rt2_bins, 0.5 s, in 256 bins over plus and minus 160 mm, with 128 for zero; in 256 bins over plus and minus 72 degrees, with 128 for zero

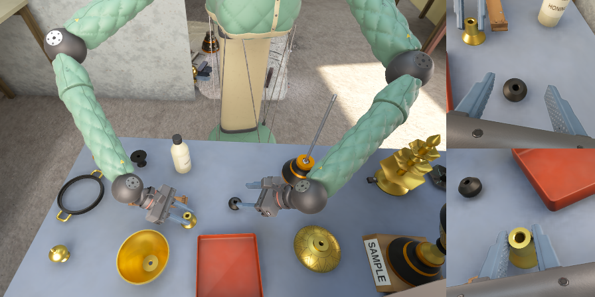R 805 -352 37, 26 76 -59, 95 -33 0, 30. L 785 -163 99, -42 -67 -61, -85 53 0, 65. Base. Camera 1137 -276 792, -62 7 -78, 12 99 0

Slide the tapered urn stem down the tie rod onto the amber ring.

0 126 130 145 128 128 128 255 128 128 128 128 128 128 104 128 128 128
